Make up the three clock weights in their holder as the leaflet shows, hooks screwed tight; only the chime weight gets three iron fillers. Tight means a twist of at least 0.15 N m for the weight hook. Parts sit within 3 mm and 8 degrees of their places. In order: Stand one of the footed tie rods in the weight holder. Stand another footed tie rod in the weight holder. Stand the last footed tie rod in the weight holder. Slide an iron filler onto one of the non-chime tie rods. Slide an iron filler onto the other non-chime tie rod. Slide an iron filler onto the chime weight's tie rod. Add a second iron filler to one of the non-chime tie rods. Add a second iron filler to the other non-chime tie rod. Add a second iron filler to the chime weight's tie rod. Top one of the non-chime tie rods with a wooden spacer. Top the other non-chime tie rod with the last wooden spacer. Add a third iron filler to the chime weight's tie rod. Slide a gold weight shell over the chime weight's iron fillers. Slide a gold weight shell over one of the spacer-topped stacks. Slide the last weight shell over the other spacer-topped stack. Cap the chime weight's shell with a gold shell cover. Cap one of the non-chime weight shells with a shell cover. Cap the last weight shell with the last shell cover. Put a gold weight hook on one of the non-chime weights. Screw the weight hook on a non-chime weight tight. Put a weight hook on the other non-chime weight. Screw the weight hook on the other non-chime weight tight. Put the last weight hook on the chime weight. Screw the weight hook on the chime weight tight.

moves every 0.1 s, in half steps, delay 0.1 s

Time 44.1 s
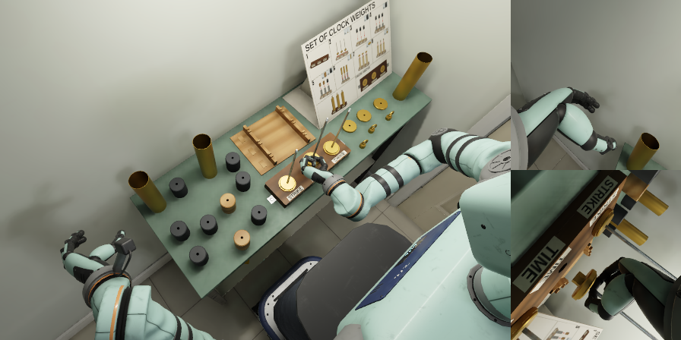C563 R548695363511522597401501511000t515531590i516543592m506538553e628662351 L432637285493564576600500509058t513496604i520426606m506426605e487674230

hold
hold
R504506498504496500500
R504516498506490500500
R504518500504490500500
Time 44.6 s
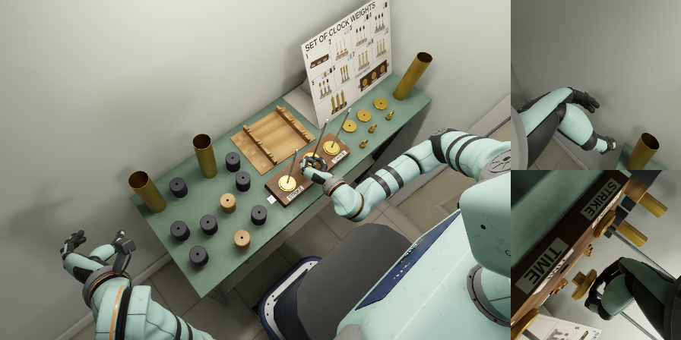C563 R548697362508520598400501507000t515531590i516543592m506538553e629661351 L432637285493564576600500509058t513496604i520426606m506426605e487674230

R504516500502492500500
R504512498
R502508498
R500508498
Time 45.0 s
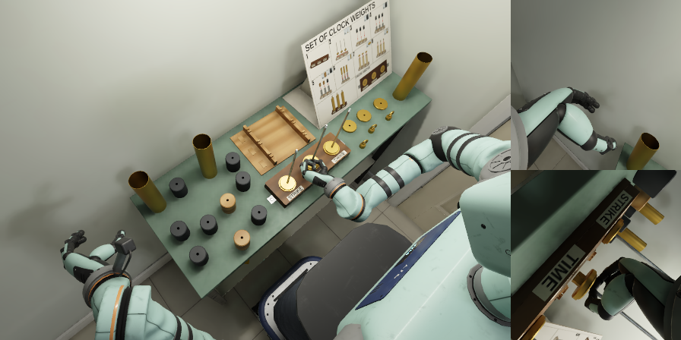C563 R548700363504519598400501504000t515531590i516543592m506538553e629661351 L432637285493564576600500509058t513496604i520426606m506426605e487674230

R500506498
R502502498
hold
hold
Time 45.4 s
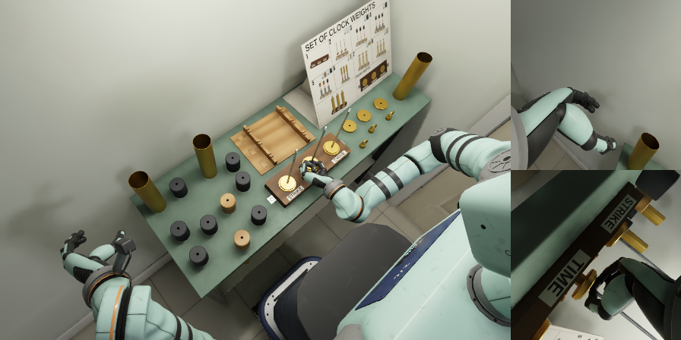C563 R548702363504519598400501504000t515531590i516543592m506538553e629661351 L432637285493564576600500509058t513496604i520426606m506426605e487674230

hold
R500502498 L521514521500504500500
R500508498e492500504 L541532546500506500500
R502508500 L553542557500508500500
R502504500t501511494i502489492 L558548563502512500500e532516474
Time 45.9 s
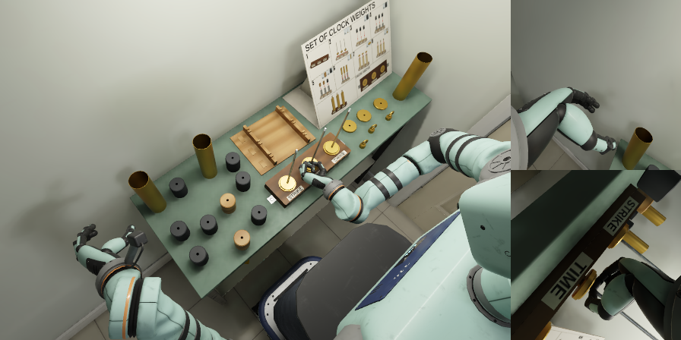C563 R548703362504519598400501504000t515531590i516543592m506538553e628661351 L437641290495565576600500507058t513496604i520426606m506426605e491676231

Rt500504498i501496498 L562552564502514498500e526514465
Rt500499500i500501500 L563554560502516498500e529512476
Rt500498500 L565554560500518500500e521508477
Rt500498500i500502500 L565554560500522500500e517506483
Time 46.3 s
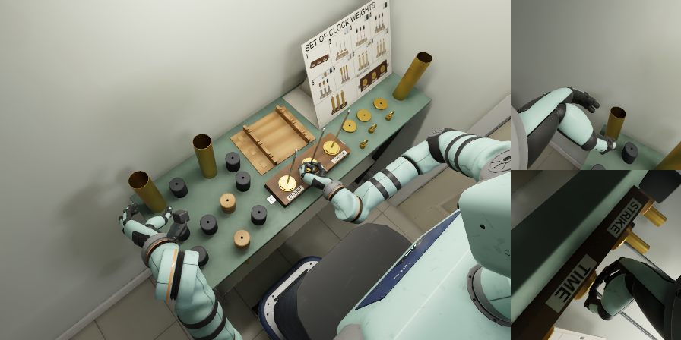C563 R548704363504519598400501504000t515531590i516544592m506538553e628661351 L452655307504564577600500495058t513496604i520426606m506426605e500680225

Rt500497500i499502500 L565554560498524500500e515506491
R502494496t500494500i499507500m500500501 L567554560498528500500
R501480486492506502500t499492501i498513499m500499505 L565554558498530500500
R497462474482516503500t500499500i500504500m500498506 L563554556496532500500
